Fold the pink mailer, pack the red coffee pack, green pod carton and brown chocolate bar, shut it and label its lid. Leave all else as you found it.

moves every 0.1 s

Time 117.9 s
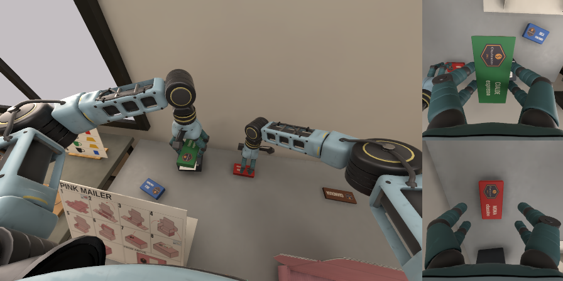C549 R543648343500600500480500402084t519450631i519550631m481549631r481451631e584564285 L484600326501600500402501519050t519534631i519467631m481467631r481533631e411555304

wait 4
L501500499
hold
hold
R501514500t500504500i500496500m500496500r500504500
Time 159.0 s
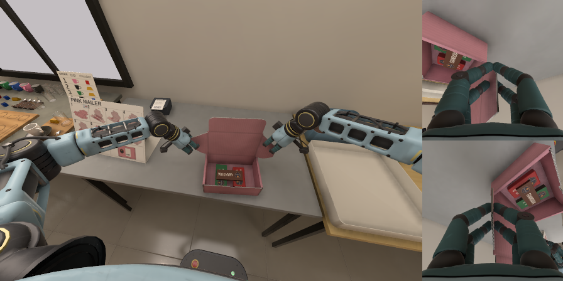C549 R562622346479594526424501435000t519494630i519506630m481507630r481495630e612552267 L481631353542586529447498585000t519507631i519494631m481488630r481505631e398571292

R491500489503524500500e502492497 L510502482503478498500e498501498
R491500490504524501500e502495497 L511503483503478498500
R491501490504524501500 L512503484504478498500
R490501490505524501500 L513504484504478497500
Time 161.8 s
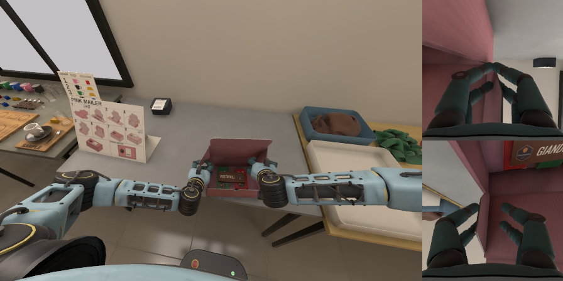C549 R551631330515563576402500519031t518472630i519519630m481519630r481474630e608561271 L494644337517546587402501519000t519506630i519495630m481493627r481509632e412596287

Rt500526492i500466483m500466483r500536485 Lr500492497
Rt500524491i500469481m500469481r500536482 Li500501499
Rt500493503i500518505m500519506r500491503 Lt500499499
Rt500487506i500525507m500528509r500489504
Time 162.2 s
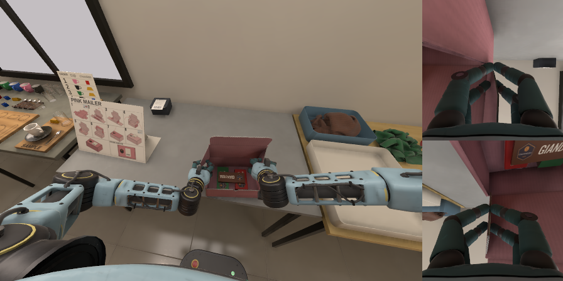C549 R551631330515563576402500519006t518486628i519508626m481505625r481484629e608561270 L494644337517546587402501519000t519508630i519495630m481489630r481506631e411596287

Rt500485506i500528507m500532509r500488504
Rt500494502i500513503m500514503r500491502
Ri500501500m500502500r500496501
Ri500496500r500501500
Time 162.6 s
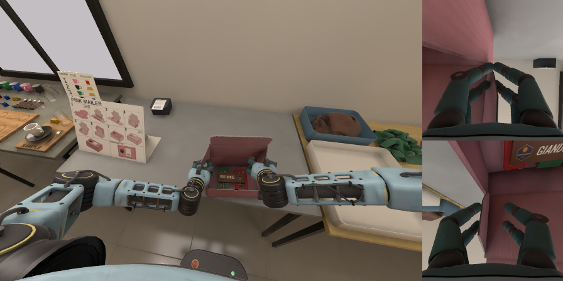C549 R551631330515563576402500519036t518475632i519527631m481526631r481473632e608561270 L494644337517546587402501519000t519508630i519495629m481489630r481506631e412596287

R500499498t500502500i500496500m500497500r500504500
R499491491499500500500t500502500m500498500r500504499
R498483482498499499500t500503499r500503499
R496477475
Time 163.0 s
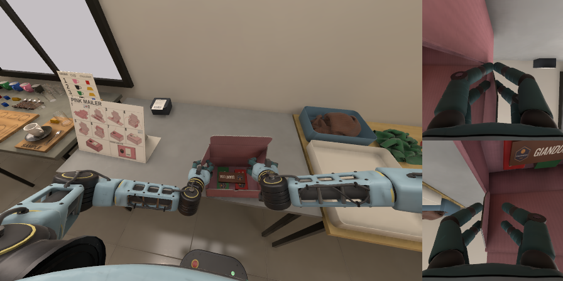C549 R550628327515564576402501518030t518477631i519523631m481523631r481475632e609560270 L494644337518546587402501519000t519508630i519495629m481489630r481506631e412596287

R497477473r500503499
R504483479
R514491486500500500500r500504499
R529497491e523490473
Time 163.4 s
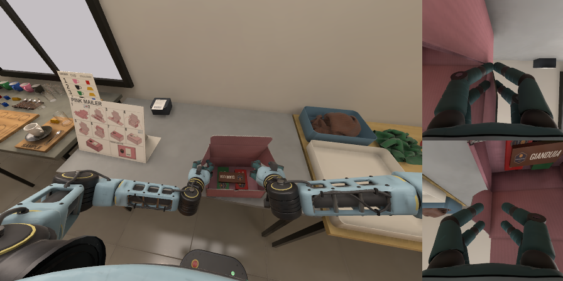C549 R553623320514564575402501518029t518478631i519523631m481523631r481478631e613558266 L494644337518546587402501519000t519508630i519495629m481488630r481506631e412596287

R541498494500499500500t500493500i500506500m500506500r500494500
R549491499498496499500t500481500i500518500m500518500r500481500
R549480505495492497500t500480500i500519500m500519500r500480500e531486438
R536462510491485494500t500486500r500484500e523482444
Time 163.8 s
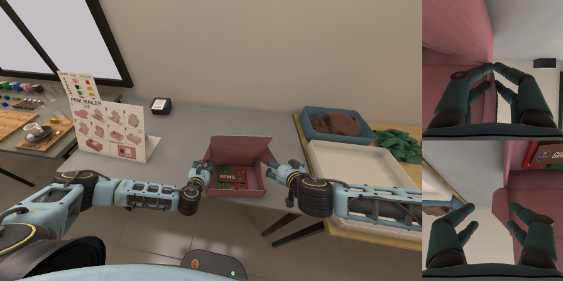C549 R568619321511567574401504512061t518460631i519538632m481538631r481463631e623553250 L494644337518546587402501519000t519508630i519495629m481488630r481506631e411596287

R520447512487478491500e514477458
R506436513485472490500e505472475
R498433513484470489500i500502500e499468490
R492435514484469489500
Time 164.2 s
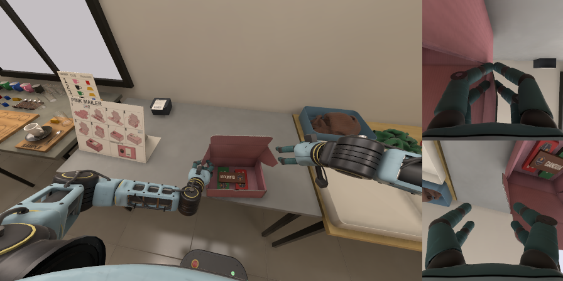C549 R571602325501577564402513485069t518457631i519542631m481542631r481457631e626545239 L494644337518546587402501519000t519508630i519495629m481488630r481506631e411596288

R486441515483468489500
R478452517482467488500
R470464518482467488500
R461478519482467489500
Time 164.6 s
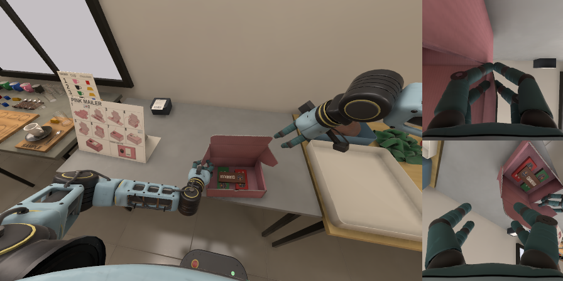C549 R564584331491590543420519443070t518457631i519543631m481542631r481457631e621534248 L494644337518546587402501519000t519508630i519495629m481488630r481506631e411596287

R453489520483468489500
R446502522483468489500e448485561
R441512523484469489500e440493562
R438519523484470489500e432502560
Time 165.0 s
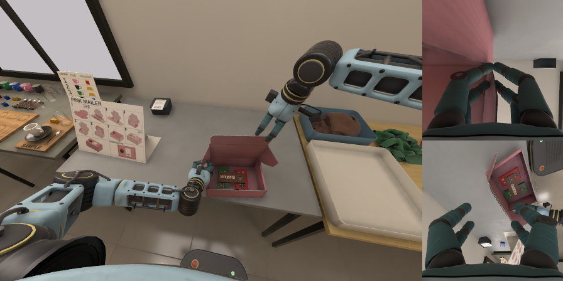C549 R546585338492598520448513415070t518457631i519543631m481542631r481457631e605528268 L494644337518546587402501519000t519508630i519495629m481488630r481505631e411596287

R438522522485472490500e427510554
R441523520486474491500e424516546
R448521517488477492500
R465514511493484495500 Lt500498500
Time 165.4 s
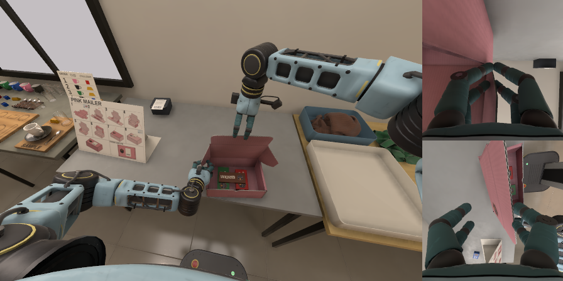C549 R527591344498600501477500403070t518457631i519543631m481545630r481457631e580532284 L494644337518546587402501519000t519508630i519495629m481488630r481505631e412596287

R483510505497492497500
Li500502500
hold
hold
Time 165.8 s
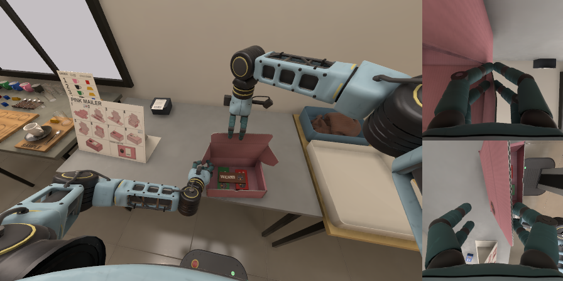C549 R525593345500600499481499402070t518457631i519543631m481543631r481457631e574534286 L494644337518546587402501519000t519508630i519495630m481488630r481505631e412596287

hold
hold
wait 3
R502485499 L500502500t500500499i500499500m500500499r500498499
R505471499 L500501500t500508500i500490501m500495500r500506499
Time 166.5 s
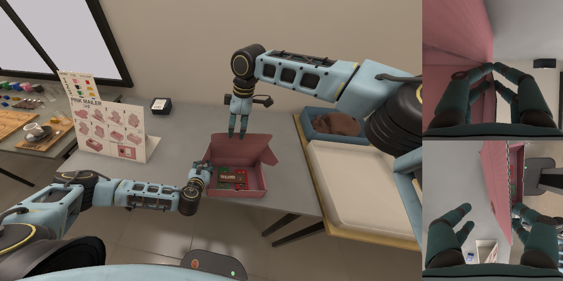C549 R525591345500600500481500402070t518457631i519543631m481543631r481457631e574534286 L494644337518546587402501519000t519509630i519495630m481488630r481506631e412596287

R519467496 Lt500517501i500480502m500490501r500516500
R536473492e527487488 L500500500t500518501i500478502m500488501r500517500
R552484488e540489483 L501499500t500512500i500481501r500515500
R561492486e546493480 Lt500504500i500486501r500510500
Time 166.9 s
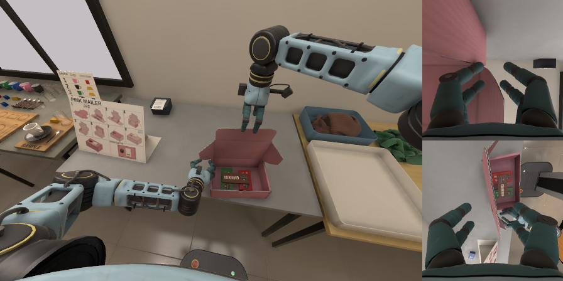C549 R534583344500600500481500402070t518457631i519543631m481543631r481457631e582529282 L494644337518547587402501519032t519526631i519478631m481478631r481522631e412596287

R564498485e546498478 L501498499500500501500i500491500r500504500
R563500485500501500500t500506500i500495500m500494500r500506500e545501476 L499498499499501502500r500500499
R558503484503507503500t500512500i500489500m500488500r500512500e547503470 L496494497496506504500t500499500i500496500r500498500
R550506482507514506500t500512500i500489500m500488500r500512500 L493491495492511508500i500498500
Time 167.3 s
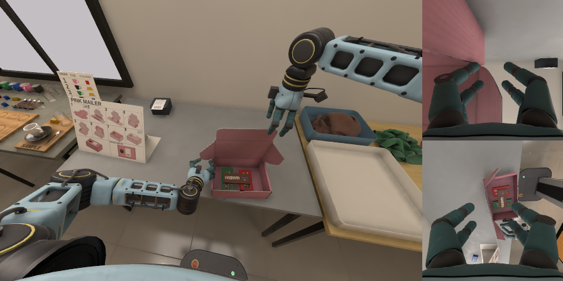C549 R557583338498600503477502403056t518465631i519537631m481536631r481464631e597529274 L493643337519549585403499523040t519526631i519470631m481475631r481525631e410595287

R536510481511521510500t500512500i500488500m500488500r500512500 L491487492489515510500i500503500
R522514482513525512500t500503500i500496500m500496500r500504500 L491486491488516511500t500499500i500505500
R511521483514527513500t500511497i500482496m500482496r500518496 L490486491488517511500i500505500
R506530484515528514500t500503499i500494499m500495499r500505499 L490486492488517511500
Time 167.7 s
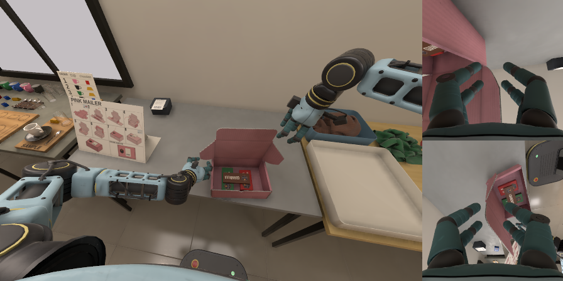C549 R564589334488597520449512415033t518475630i519524630m481524630r481476630e613533261 L490639334527563573409491541035t519525631i519474631m481475631r481524631e403586289

R505542485515528514500t500513497i500480495m500481495r500519495 L490486492487517511500i500502500
R504550485515528514500t500498502i500503502m500504502r500496502 L491486492488516510500
R504552485514526513500i500505502m500505502r500495502e520524470 L494490494491511507500
R502547486512522512500t500494502i500509502
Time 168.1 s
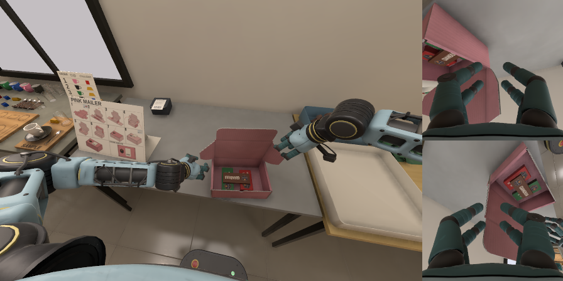C549 R566605330484590541423515438030t518476631i519522631m481522631r481478631e622541249 L488635331530574560419488557033t519525631i519475631m481475631r481524631e397577289

R500531490508515509500
R499516494
hold
hold
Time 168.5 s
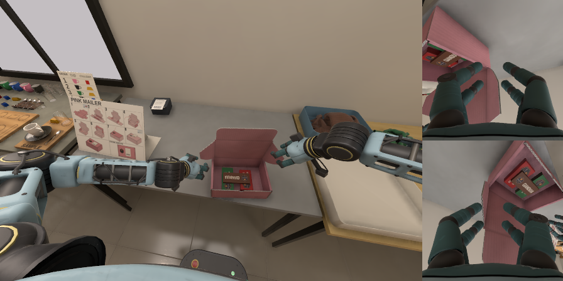C549 R566611328483586547417513446035t518475631i519525631m481525631r481475631e624545245 L488635331530575559419488557033t519525631i519475631m481475631r481524631e397576289

hold
hold
hold
R500499499
R499499499
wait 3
R507501506497500500500t500501500i500499500m500499500r500501500 L499498503499507502500r500499500
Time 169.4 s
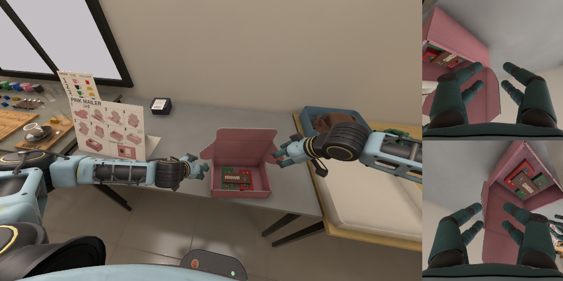C549 R566611328483586547417513446035t518475631i519525631m481525631r481475631e624545245 L488635331530575559419488557033t519525631i519475631m481475631r481524631e397576289

R514505512494500500500t500508498i500488497m500488497r500512497 L499496507498514503500t500493498i500511497m500510498r500489497
R512513516493500500500t500503500i500497500m500497500r500503500 L498495511497519504500t500497500i500503500m500503500r500498500
R505522516t500511497i500484495m500484495r500516495 L498494512496520504500t500490497i500515495m500515495r500485495
R498527515t500498501i500503501m500503501r500497501 L498494512496520504500t500501501i500497501m500498501r500503501
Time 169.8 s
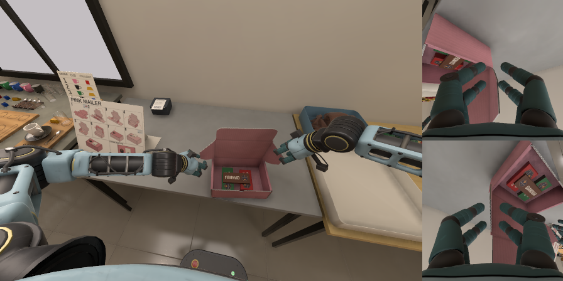C549 R569615333482589541417509445022t518480630i519518630m481518630r481482630e622545250 L488634334537578550431487571022t519520630i519482630m481481630r481518630e395572289

R496528513t500503501i500498501m500498501r500503501 L498493511496519503500t500497501i500502501m500502501r500498501
R496520508t500502501i500500502m500500502r500500502 L499495508497514502500i500500503m500499503r500500503
Ri500498501 L500496504t500497500i500502501m500502501r500498501e501491504
R499503500t500505500i500497500m500496500r500504500 Lt500495500i500504500m500504500r500496500
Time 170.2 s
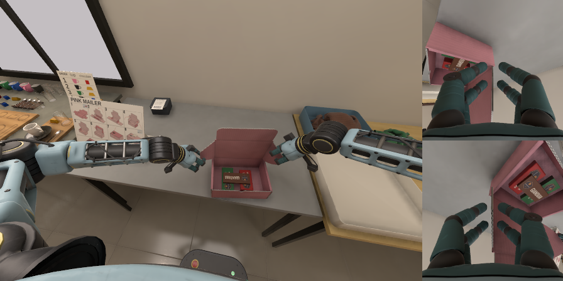C549 R568622336483590541417509445016t518484631i519516631m481515631r481485631e620547254 L488632337542581540445488583017t519517631i519484631m481483631r481516631e395568289

Rt500504500i500496500m500496500r500504500 Li500505500m500505500r500495500
Rt500504500m500496500r500504500 Lt500496500r500495500
Rt500504500i500496500m500496500r500504500 Lt500496500i500504500m500504500r500495500
Rt500504500i500496500m500496500r500504500 Lt500496500i500505500m500505500r500495500
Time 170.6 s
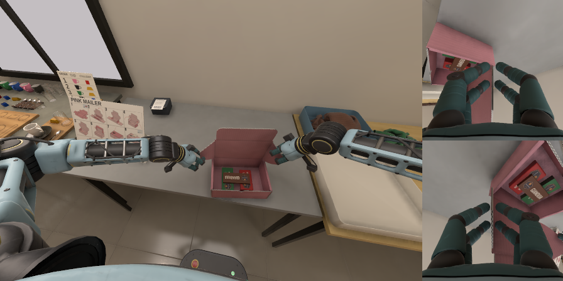C549 R568622336483589541417509445009t518488631i519513631m481512631r481488631e620548255 L488632337542581540446488583009t519513631i519488631m481488631r481511631e395567290

Rt500504500m500496500r500504500 Lt500496500i500505500r500495500
Rt500504500i500496500m500496500r500504500 Lt500496500i500505500m500504500r500495500
Rt500504500i500496500m500496500r500500501 Lt500496500i500505500m500502500r500499500
Rt500499500i500498500m500501500r500499500 Li500502500m500501500r500498499
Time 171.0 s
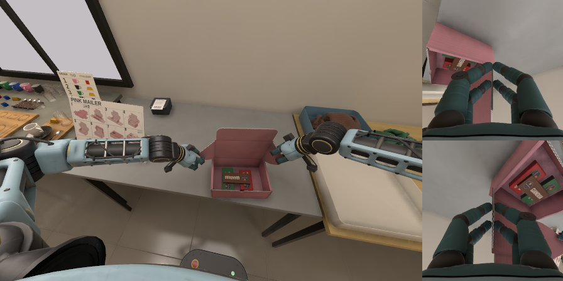C549 R568622336483589541417509445000t518493631i519509631m481508631r481491632e620548255 L488632337542581540446488583000t519507631i519493631m481491631r481508632e395567290

Rt500510494i500485492m500484491r500517491 Lt500494497i500511495m500512495r500487494
Rt500521487i500470480m500469479r500533478 L500500499t500491494i500516491m500517491r500482490
Rt500528480i500462468m500461467r500541466 Lt500498498i500505497m500507497r500492497
Rt500527482i500463469m500462468r500539467 Lt500499499i500503498m500504498r500495498
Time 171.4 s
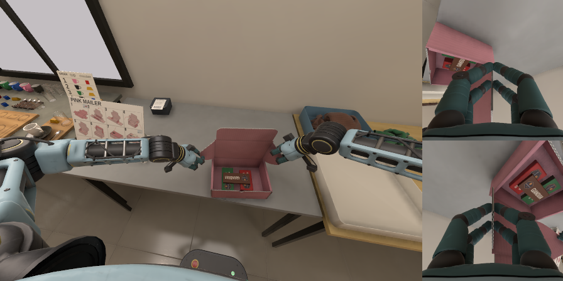C549 R568623336483589541417509445000t518494629i519507630m481506630r481494630e620548254 L488632337542581540446488583000t519507630i519495630m481492631r481506631e395567290

Rt500526483r500538468 Lt500499500i500502499
Lt500499500
R499499499500501500500 L499500500
R494499500501505500500 L497500506501500500500
R488500501502511501500e494496510 L494501513502499499500
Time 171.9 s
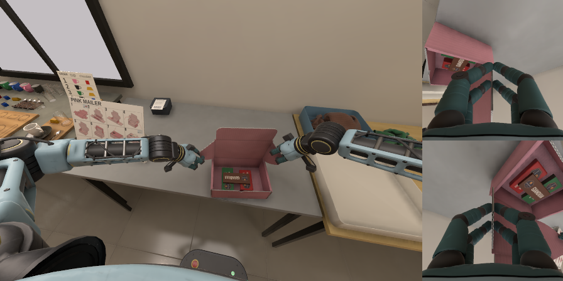C549 R568622337484589542415509448000t518494629i519507630m481506630r481494630e620548255 L487632338542581540446487583000t519508630i519494630m481491631r481507631e395567290

R484500501502515501500 L495502516502493497500t500498499
R483500501502518502500 L498503514501486496500
R484500501501518502500 L502504508501481495500
R485501500501518503500 L506504502501479495500
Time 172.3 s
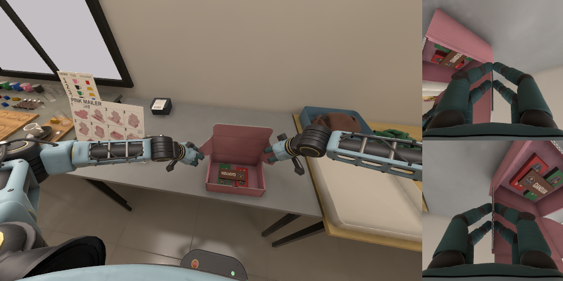C549 R563623337491588546406508466000t518494629i519507630m481506630r481494630e617547259 L487633343539579547433489574000t519507630i519494630m481492631r481507631e396569290

R487501499501518503500 L509504498501478495500
R487501499502518503500 L511503495501477496500
R489500499502519503500 L513503493500477496500
R489500499502518503500 L515502491500477495500
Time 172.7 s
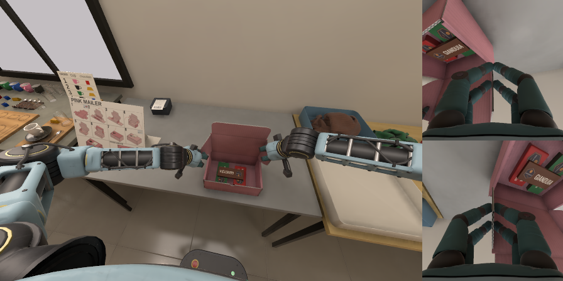C549 R559623338498587549401505487000t518494629i519507630m481506630r481494630e615548263 L490634342530577557416493554000t519507630i519494630m481492631r481507631e400575293

R490500498502518503500 L516502490500477495500
R490501498502518503500 L517501491501477495500
R491501498502518503500e490502512 L518501492501477496500
R491501498502518503500e490501512 L518501493501477496500
